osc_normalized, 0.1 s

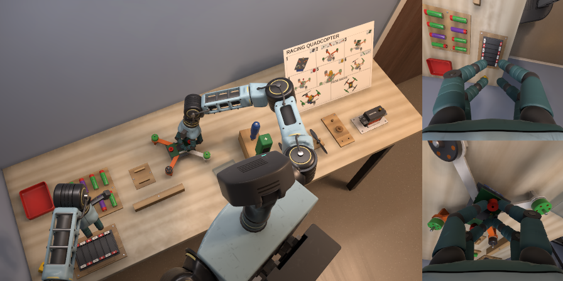R 490 -190 59, -3 19 -98, -98 -19 -1, 12, tips 18 -14 131, 19 15 130, -19 5 131, -19 -7 130. L 423 279 270, 0 0 -100, -98 18 0, 16, tips 19 16 131, 19 -16 131, -19 -16 131, -19 16 131. Base. Camera -68 323 1477, 31 -36 -88, -72 -69 3

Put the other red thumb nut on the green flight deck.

[0.020, -0.012, 0.000, -0.003, 0.002, -0.318, 0.99, 0.000, 0.000, 0.000, 0.000, 0.000, 0.000, 0.000, 0.000, 0.000, 0.000, 0.000, 0.000, 0.000, 0.000, 0.000, 0.000, 0.000, 0.000, 0.70, 0.000, 0.000, 0.000, 0.000, 0.000, 0.000, 0.000, 0.000, 0.000, 0.000, 0.000, 0.000, 0.000, 0.000, 0.000]
